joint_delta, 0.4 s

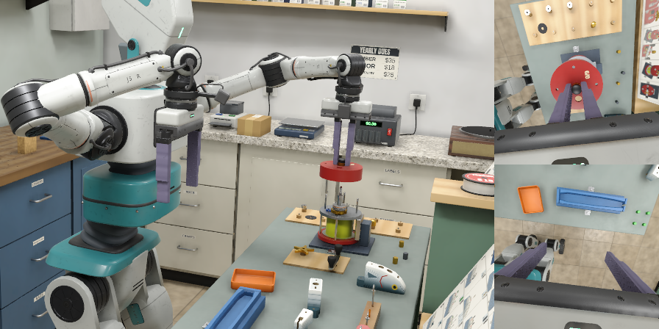R joints -23 109 54 118 121 -106 45, 320 -340 271, 0 0 -100, 0 -100 0, 128. L joints 117 35 -104 72 -70 98 -53, 541 246 237, 0 0 -100, 100 3 0, 21. Torso joints 369. Base. Camera 877 -1585 654, -31 92 -23, 94 33 5

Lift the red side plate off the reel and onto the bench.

L544602519705520510611490 B500500500
